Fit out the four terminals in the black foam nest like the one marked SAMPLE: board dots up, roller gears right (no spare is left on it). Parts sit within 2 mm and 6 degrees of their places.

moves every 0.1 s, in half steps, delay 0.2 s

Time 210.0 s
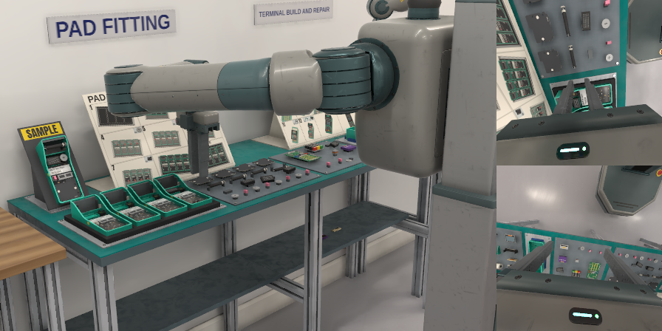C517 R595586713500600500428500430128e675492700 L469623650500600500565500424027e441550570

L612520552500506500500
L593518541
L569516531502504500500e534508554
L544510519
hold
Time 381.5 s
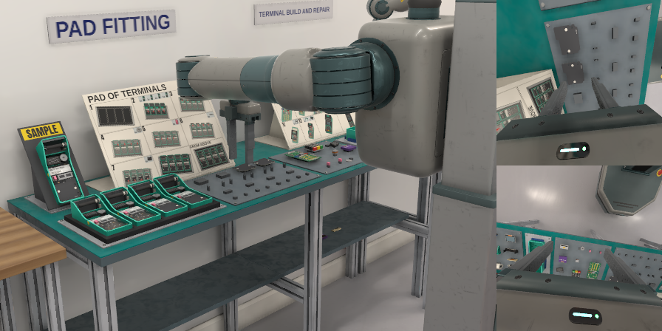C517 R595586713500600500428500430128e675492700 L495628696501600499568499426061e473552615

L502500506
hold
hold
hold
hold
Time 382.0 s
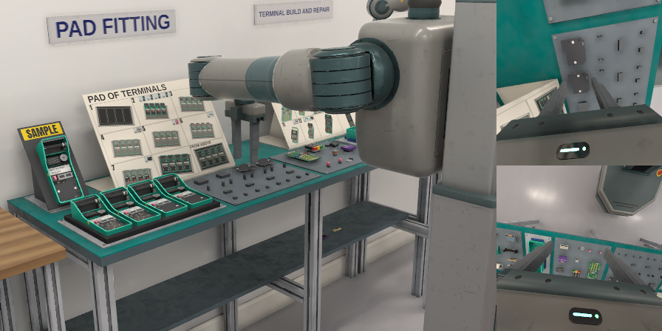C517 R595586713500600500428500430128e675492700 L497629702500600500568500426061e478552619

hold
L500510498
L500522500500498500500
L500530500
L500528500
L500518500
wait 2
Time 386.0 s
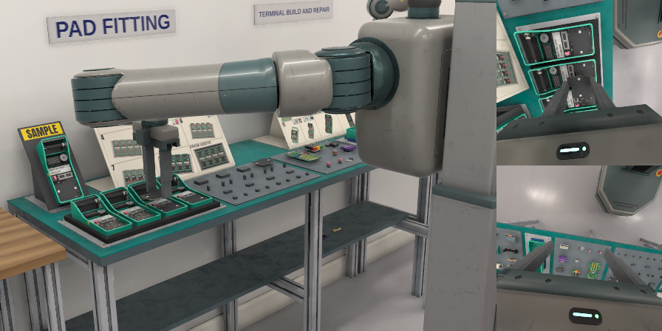C517 R595586713500600500428500430128e675492700 L443624612500600500568500427053e435546527

L486506469
hold
hold
L500498498
hold
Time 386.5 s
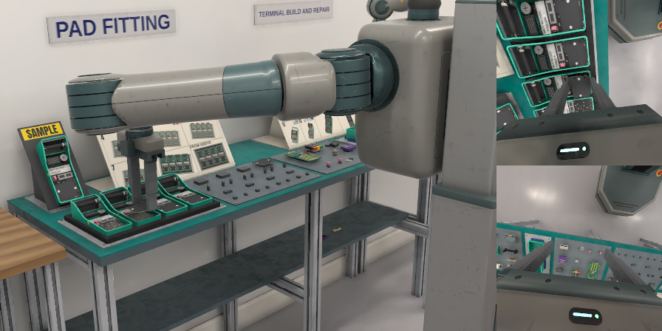C517 R595586713500600500428500430128e675493699 L437626601500600500568500427053e436547517

hold
hold
hold
L502498500
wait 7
L502506500
L504512500
L504520500
L502520500
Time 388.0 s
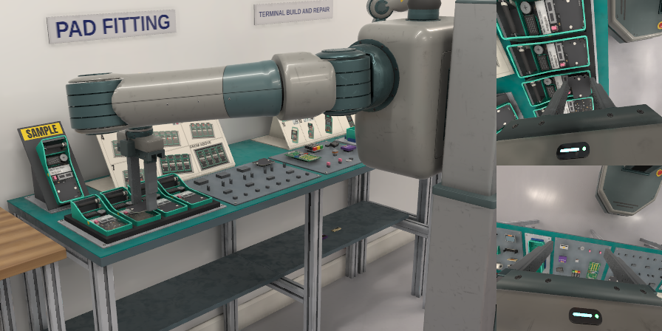C517 R595586713500600500428500430128e675493699 L437626601500600500568500427053e436547517

L502518500
L500512498
L502506498
L500502498
hold
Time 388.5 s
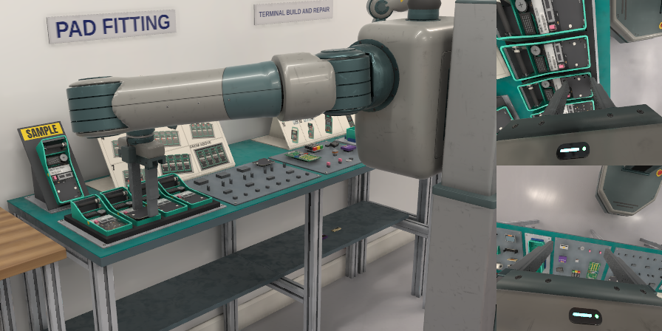C517 R595586713500600500428500430128e675493699 L437630602500600500568500427053e436548518

hold
hold
L502498500500500500510
L502498500500500500508
hold
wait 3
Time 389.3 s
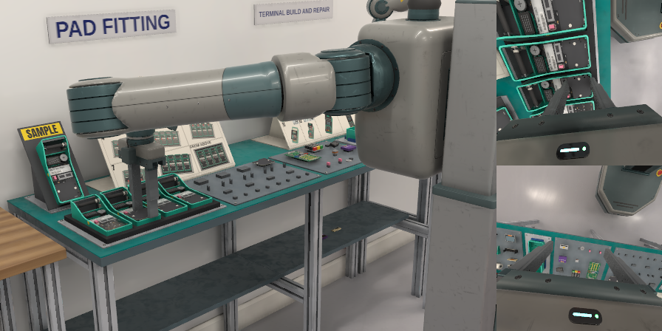C517 R595586713500600500428500430128e675493699 L437631602500600500568500427056e436549518

L500496498
L500480498
L504464502
L518460525
L538466553
L557474584
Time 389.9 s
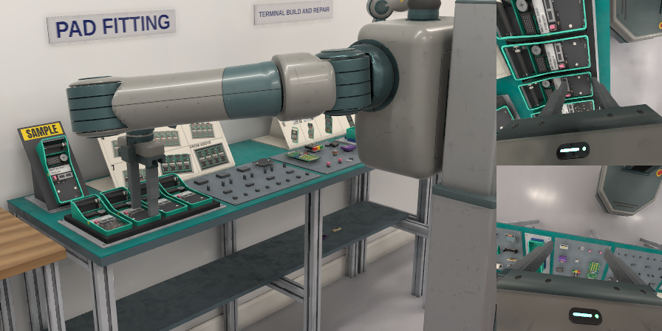C517 R595586713500600500428500430128e675493699 L437629602500600500568500427061e436548518

L570478605e495496615
L577480616e498494629
L581482618e504492632
L581484618
L581484618
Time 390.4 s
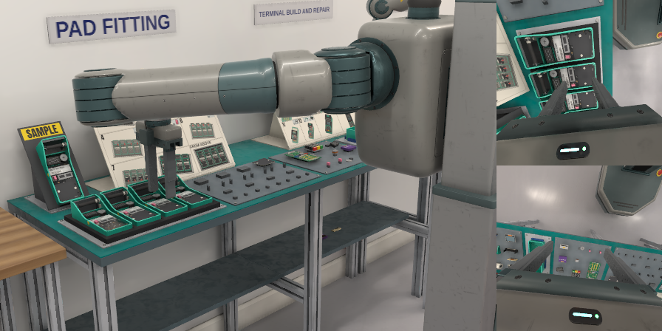C517 R595586713500600500428500430128e675492700 L447623618500600500568500427061e435546534

L581486620
L581492620
L581496620
L581500618
L581502618
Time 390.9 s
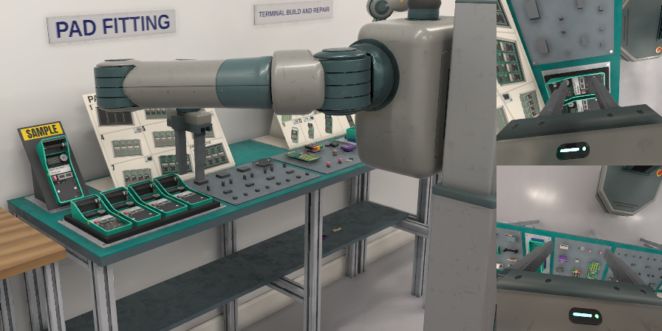C517 R595586713500600500428500430128e675492699 L463621642500600499568499427061e438546561

L579504618
L579506618
L579510618
L581512618
L581512618
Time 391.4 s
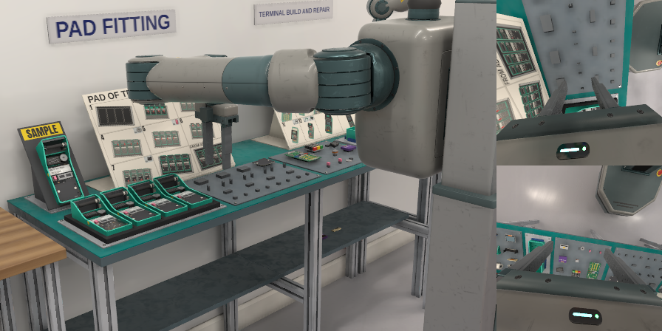C517 R595586713500600500428500430128e675492699 L480621666500600499568499427061e449548588

L579512618
L579514618504502502500
L579516618
L577518616
L570516607
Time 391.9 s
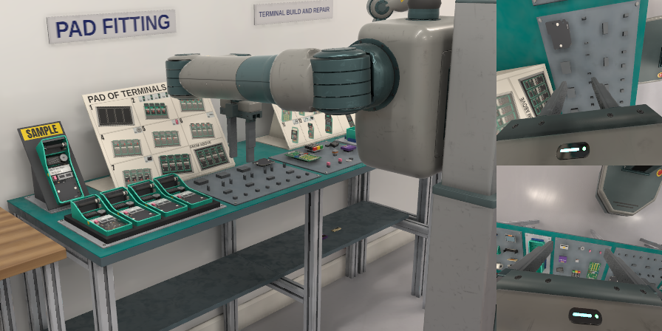C517 R595586713500600500428500430128e675492699 L496624691500600499568499427061e468550611

L561516594
L548512571
L534510550
hold
L507502512
